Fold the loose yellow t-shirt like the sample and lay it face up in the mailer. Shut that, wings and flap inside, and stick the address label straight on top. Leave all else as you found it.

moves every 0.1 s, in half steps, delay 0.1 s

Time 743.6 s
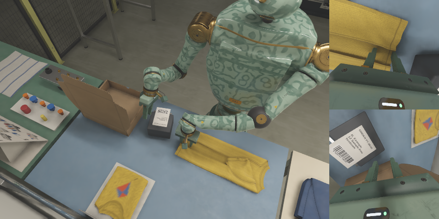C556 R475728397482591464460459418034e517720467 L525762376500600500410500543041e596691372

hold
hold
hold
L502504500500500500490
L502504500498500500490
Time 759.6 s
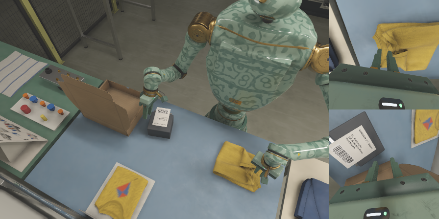C556 R475728397482591464460459418034e517721467 L603745332500600500427501568016e674691348

L462502510500524500500
L462500510500524500500
L462500512500526500500
L464502514500524502500
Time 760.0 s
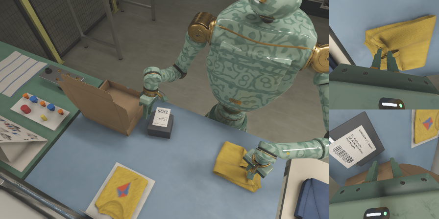C556 R475728397482591464460459418034e517721467 L594746334501600500441501581016e666692347

L466502516500524502500
L466504518500524500500e466514506
L462510518500522500500
L462514520500520500500
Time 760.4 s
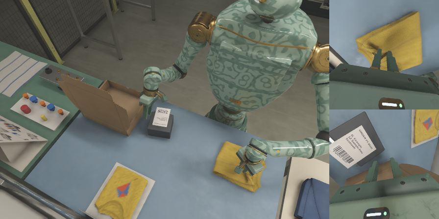C556 R475728397482591464460459418034e517720467 L586747337500600500456500590016e659695347

L468518518500520500500
L474522514500520500500
L488526510500514500500
L498528506500508500500
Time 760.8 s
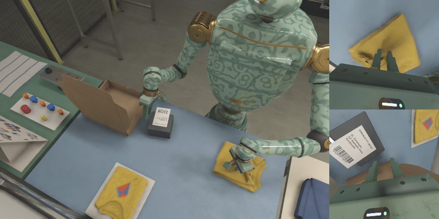C556 R475728397482591464460459418034e517720467 L580752341501600500471500596016e652698349

L506528504
L512524506
L518514508
L522504508
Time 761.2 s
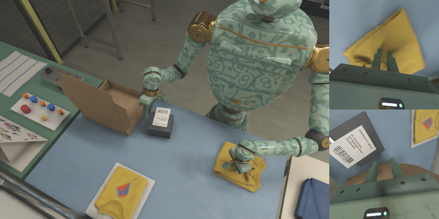C556 R475728397482591464460459418034e517720467 L582757342501600500472500596016e654700351

L528500510
L536500510
L540498512
L544498512
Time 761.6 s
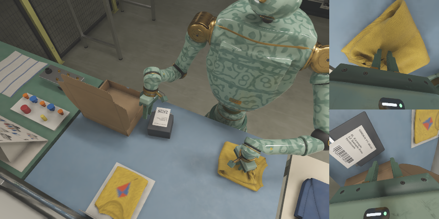C556 R475728397482591464460459418034e517720467 L588757344500600500472500596016e659700352

L546500512500500500500
L548500510
L548500510
L546500512
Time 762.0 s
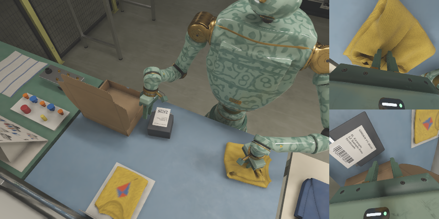C556 R475728397482591464460459418034e517720467 L598757346500600499472501596016e669699353

L548500512
L552502512
L554502512
L554502512
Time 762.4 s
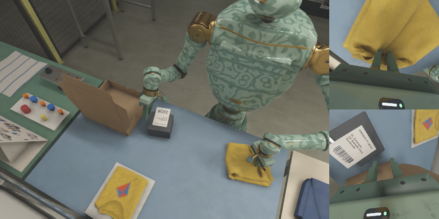C556 R475728397482591464460459418034e517720467 L609757349500600500472500596016e679696356

L550502512
L544502512
L538500508
L530498506
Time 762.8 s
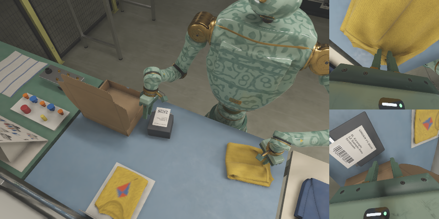C556 R475728397482591464460459418034e517720467 L619758351500600500472500596016e689692359

L522488504
L518474502
L512464500
L508460500
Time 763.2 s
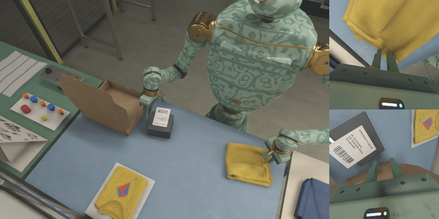C556 R475728397482591464460459418034e517720467 L624754352500600500472500596016e694688360

L506468502
L502476502
L500488500
L500496500
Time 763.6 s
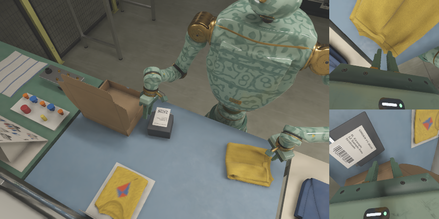C556 R475728397482591464460459418034e517720467 L624748352500600500472500596016e696685358

hold
hold
L490496500500496500527
L480494498500488500500e482516496
L466492498500480500500
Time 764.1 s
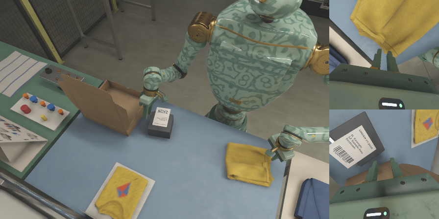C556 R475728397482591464460459418034e517720467 L624747352500600500471500596016e695685358

L456490500500476500500
L448490498500470500500
L442490498500466502500
L442492498500464502500
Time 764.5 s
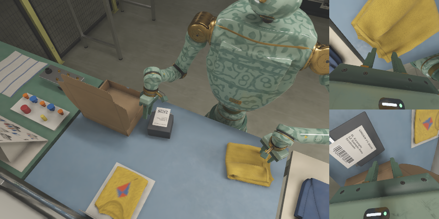C556 R475728397482591464460459418034e517720467 L615745351500600500454500589043e687689355

L444492498500464500500
L448496498500464500500
L450496498500464500500
L454498500500464502500
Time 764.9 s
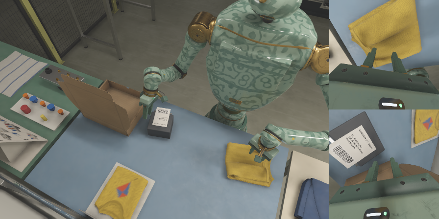C556 R475728397482591464460459418034e517720467 L603744351500600500432500573043e675693350

L458498500498464502500
L460498500498466500500
L462500502500470500500
L464504500500474502500
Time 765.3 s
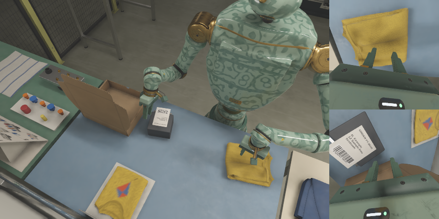C556 R475728397482591464460459418034e517720467 L592744351500600500414500550043e663694348

L466508500500474502500e468514506
L470512502500474500500
L472516502500476500500
L476516502500478502500
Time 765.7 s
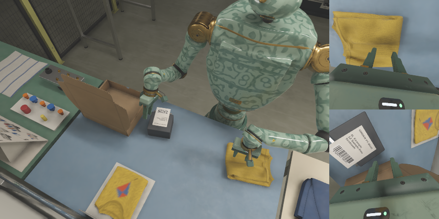C556 R475728397482591464460459418034e517720467 L585746351500600500405500532043e657697349

L480514502500482502500
L486512500500486500500
L492508500500490500500
L496504500
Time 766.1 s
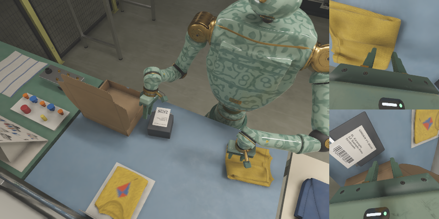C556 R475728397482591464460459418034e517720467 L581749351500600501402500520043e653698350

hold
hold
hold
L502508500
L502518500
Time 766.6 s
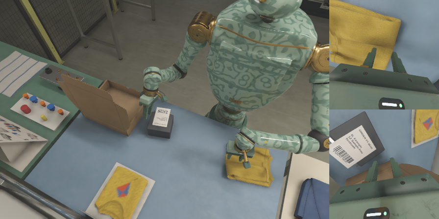C556 R475728397482591464460459418034e517720467 L581750351500600500402500519043e653698350

L502522502
L502522502498498500500
L502520500
L500520500
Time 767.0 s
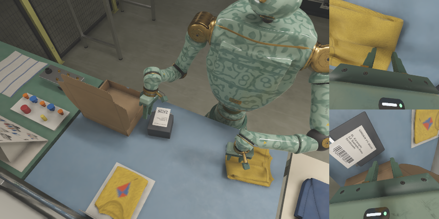C556 R475728397482591464460459418034e517720467 L581755351500600500402500518043e654701352

L500520500
L502520502
L502512500
hold
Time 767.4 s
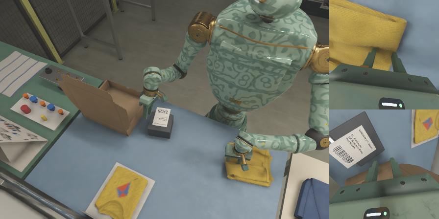C556 R475728397482591464460459418034e517720467 L581759351500600500402500518043e654702353

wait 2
L500500500
L500504500
L500506502
L500506502
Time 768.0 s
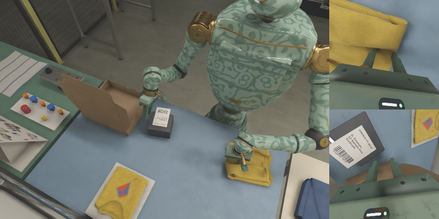C556 R475728397482591464460459418034e517720467 L581760351500600500402500518043e654702354

L500504500
L500504500
hold
L502504500
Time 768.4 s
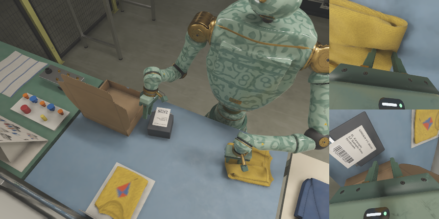C556 R475728397482591464460459418034e517720467 L581761351500600499402500518043e654703354

hold
hold
L500504500
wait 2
L502504500500500500490
L502504500500500500490
L500504500500500500490
L500506500
hold
L502504502500500502490
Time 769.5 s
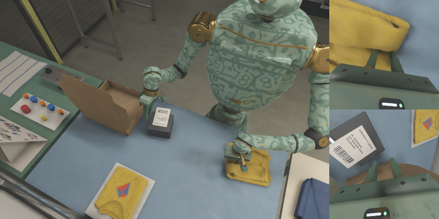C556 R475728397482591464460459418034e517720467 L581761351500600499402501518034e653703354

L502506502500500502490
L500506502502500500490
L500506502502500500490
L500506500500500500490
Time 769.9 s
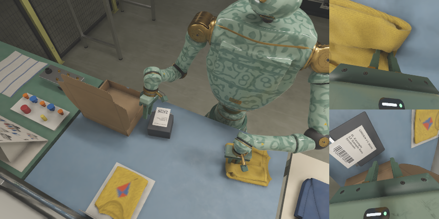C556 R475728397482591464460459418034e517720467 L581761351500600500402500518015e654703354

L502506500500500500492
L500506502500500502493
hold
hold
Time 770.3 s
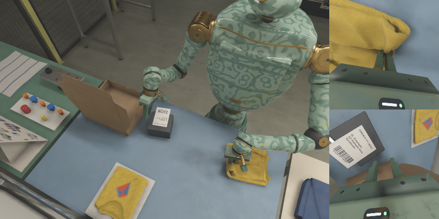C556 R475728397482591464460459418034e517720467 L581761351499600499402500518007e654703354

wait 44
L502502500
L504494500502500498500
L504486500
L504476500
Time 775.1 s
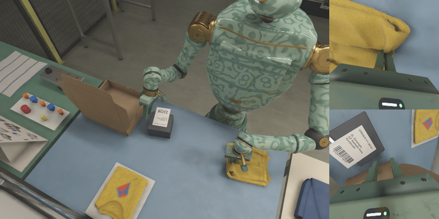C556 R475728397482591464460459418034e517720467 L581760351500600500402500518006e654702354

L504470500502500500500
L506468500
L508468498
L510468498
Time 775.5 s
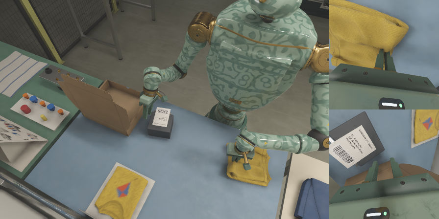C556 R475728397482591464460459418034e517720467 L583753351500600500402500518006e655699351

L512466498
L516466498
L518464496
L518464496
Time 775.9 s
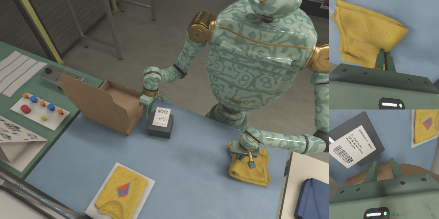C556 R475728397482591464460459418034e517720467 L585746350500600500402500518006e657696348

L516470496
L514478498
L508488500
hold
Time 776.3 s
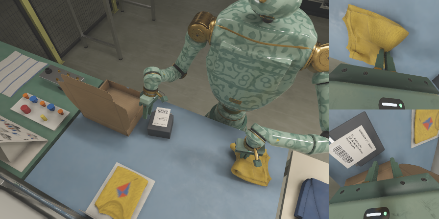C556 R475728397482591464460459418034e517720467 L589740349500600500402500518005e661692345

hold
L500500500
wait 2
R508498496498500500500 L500498500500500504500
R516498490498498498500 L500498500502500510500
R526500484496498498500 L502500500502500514500
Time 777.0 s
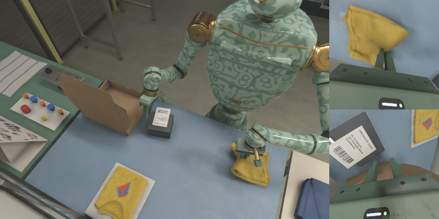C556 R476728397482591463460459418034e518721466 L589740349499600501402499518005e661692346

R534498478496498498500 L502500500504500518500
R542498474494496496500 L500500502504500524500e544520528
R548498470494496494500 L502502502504500528500
R550498468494496494500 L502500500504500528500
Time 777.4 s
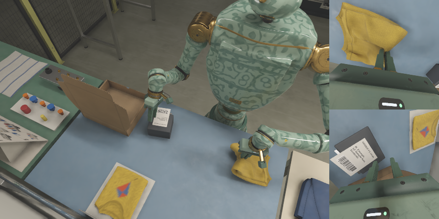C556 R483728392485590460461457418034e521722464 L589740349486599504403485518005e668695350

R550498468492496496500 L500498500506500528500
R548500468492496496500e530506484 L500500500506500528500
R548498470494496494500 L500500500504500528500
R550498468494496494500 L500500502504500526500
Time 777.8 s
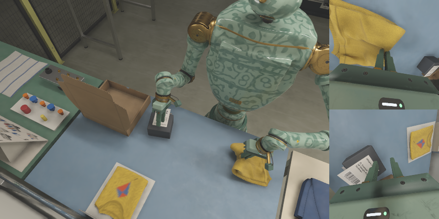C556 R493728385489589455462455419034e528723460 L589740349466594507408465517005e679697356

R550498468492496496500 L500500502504500526500
R550498470492498496500 L502500500504500526500
R550498470494498494500 L502498500504500526500
R544498472494496496500 L500498500504500524495
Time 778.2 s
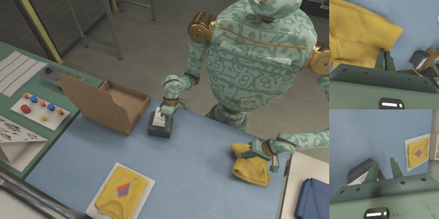C556 R504728378493587451462452421034e535724456 L589740349448585510416447516005e687697362

R536498476494496496500e526500490 L500500500504500520500
R528500482e520500494 L500500500504500514500
R520500488498498498500e516498496 L500500502502500510500
R512498494e510500498
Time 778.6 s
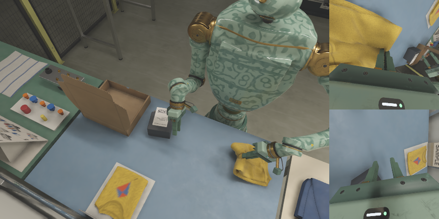C556 R513728373497585447463450422034e542724453 L589740349436576513426435514004e693697367

Re504500500
L500500500500500502500
R498500500
hold
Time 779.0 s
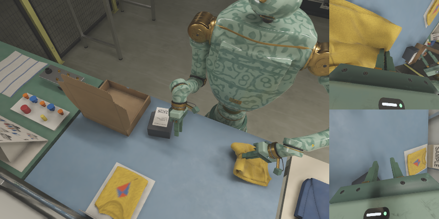C556 R513728372498585447463450422034e542724453 L589740349434574513427433514004e693697368

hold
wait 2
R498500498498500502500
R496502492498500506500e496502502
R494504484498498512500e488502500
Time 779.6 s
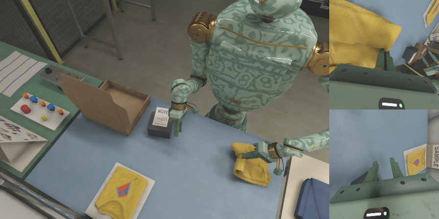C556 R513728372496584446464449422034e542724453 L589740349434574513427433514004e693697368

R490502478498496516500e486500498
R488502472496496520500e486500498
R488502464494494526500e484500498
R490502456492492528500e482500498
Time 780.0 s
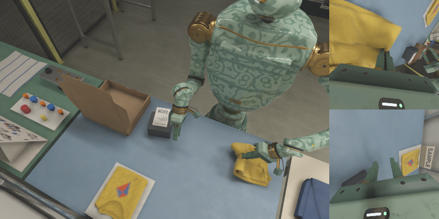C556 R510729365485582444475442422034e539724453 L589740349434574513427433514004e693697368

R492498448490490532500e478498498
R498496440486488536500e476498498
R508494436482484538500e474498500
R520490432478480538500e472498500
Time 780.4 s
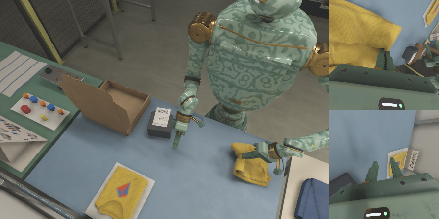C556 R510728354473573437494433426034e535724452 L589740349434574513427433514004e693697368

R532490430474476540500e470498502
R550492430472470538500e468496502
R568492434470462538500e464494502
R578490440468456540500e462494500
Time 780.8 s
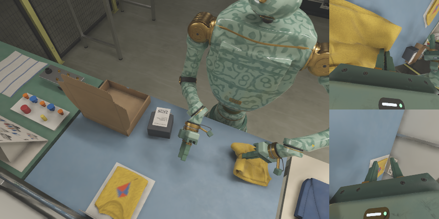C556 R520727337470548417533424444034e527723451 L589740349434574513427433514004e693697368

R580480446466450546500e462492496
R576462452464446558500
R570442456460444572500
R568430464456446582500e464488480
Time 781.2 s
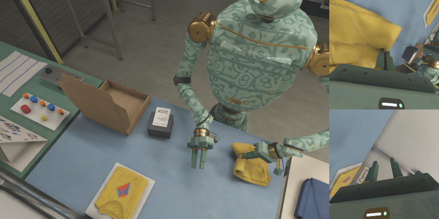C556 R534721327488520403572435477034e521722450 L589740349434574513427433514004e693697368

R570428476452446590500e470488478
R576436490450448594500
R582452506450448594500
R584474520450448590500
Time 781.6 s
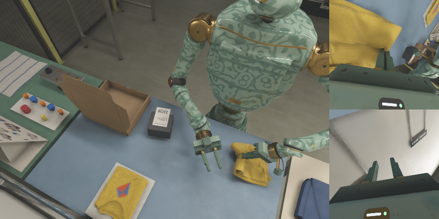C556 R550707323524490403597495524034e514719445 L589740349434574513427433514004e693697368

R580496532452448588500e472484478
R572516540454450584500
R558532546456450580500
R546546552460448576500
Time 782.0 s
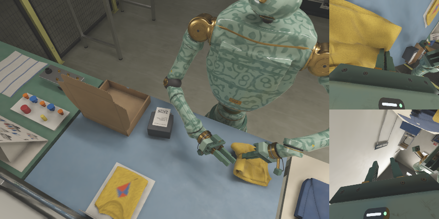C556 R568709331569491428557569545034e506714439 L589740349434574513427433514004e693697368

R530554554464450568500
R516562554466452564500e478482482
R504564552470454558500e482484484
R494564548474458552500e480482484
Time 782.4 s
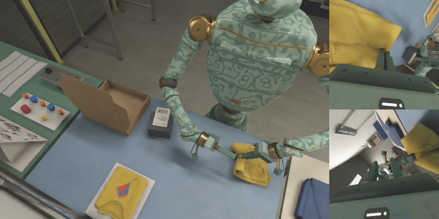C556 R572722342588515455502594535034e501711436 L589740349434574513427433514004e693697368

R484558544478460546500e482482486
R478552540482464540500e486486488
R476546534486470534500e486488490
R478540528488474528500e488488490
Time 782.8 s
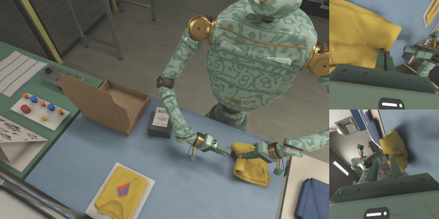C556 R568733350590534473470593520034e499708434 L589740349434574513427433514004e693697368

R480528522492478522500e492490492
R484520516494484516500
R490512510
R496504504500496504500
